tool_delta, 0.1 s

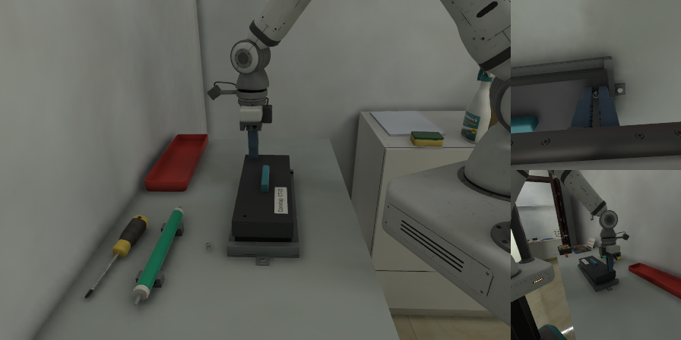R -12 340 821, 0 100 0, 8 0 100, 8. Base. Camera 422, -1 43 90, 100 2 0

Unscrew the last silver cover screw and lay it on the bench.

R500500499500500444492
